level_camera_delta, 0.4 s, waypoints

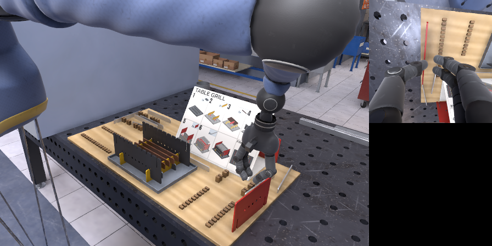R 225 543 749, -6 100 5, -73 -8 68, 11, tips 0 -18 176, 15 16 178, -15 16 178. Base. Camera 725, 1 44 90, 100 -2 0

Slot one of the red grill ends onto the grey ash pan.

R513514494500505499501t500500500i500500500m500499500 B500500500
